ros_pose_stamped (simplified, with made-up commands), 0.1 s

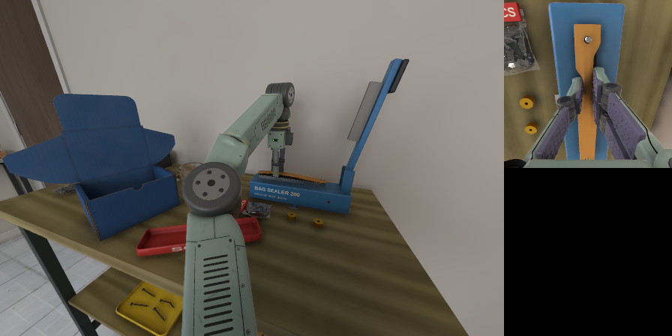R 810 16 1170, 5 -1 -100, 98 -18 5, 11. Base. Camera 248 15 1385, 93 15 -35, 16 -99 0
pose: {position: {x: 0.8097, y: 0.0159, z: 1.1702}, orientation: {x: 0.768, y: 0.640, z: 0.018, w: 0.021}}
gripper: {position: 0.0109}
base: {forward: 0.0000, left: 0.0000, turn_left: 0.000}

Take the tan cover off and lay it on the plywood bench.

pose: {position: {x: 0.8089, y: 0.0158, z: 1.1704}, orientation: {x: 0.768, y: 0.640, z: 0.018, w: 0.020}}
gripper: {position: 0.0079}
base: {forward: -0.0001, left: 0.0001, turn_left: 0.000}
